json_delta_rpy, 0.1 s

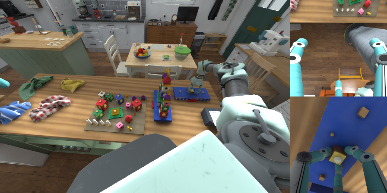R 443 -662 57, -4 0 -100, -86 51 3, 34, tips 0 -25 147, 22 12 150, -22 11 151. L 371 258 532, 0 0 -100, 0 -100 0, 142, tips 0 82 147, 71 -41 147, -71 -41 147. Base. Head -26 49. Camera 95 -35 670, 58 -28 -76, -44 -90 0

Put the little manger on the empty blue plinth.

{"right": {"thumb": {"thumb_x": 0.0, "thumb_y": -2.2, "thumb_z": 0.0}, "index": {"index_x": 1.1, "index_y": 1.0, "index_z": -1.0}, "middle": {"middle_x": -2.1, "middle_y": 1.0, "middle_z": 0.0}}}
